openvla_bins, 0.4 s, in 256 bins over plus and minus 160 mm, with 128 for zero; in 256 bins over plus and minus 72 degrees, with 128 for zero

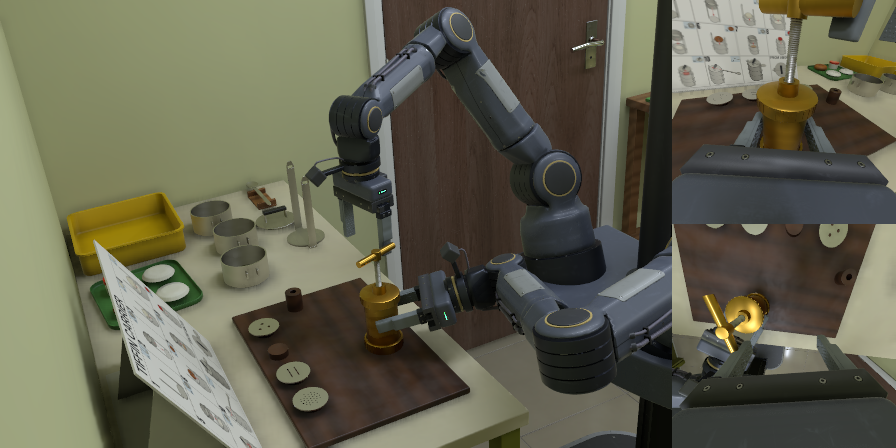R 54 25 1325, 10 90 43, -58 -30 76, 93. L 82 158 1305, -94 29 17, 3 -44 90, 57. Base. Camera 786, -10 -90 -43

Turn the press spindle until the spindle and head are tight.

121 151 84 128 128 128 216 128 128 128 128 128 128 104 128 128 128
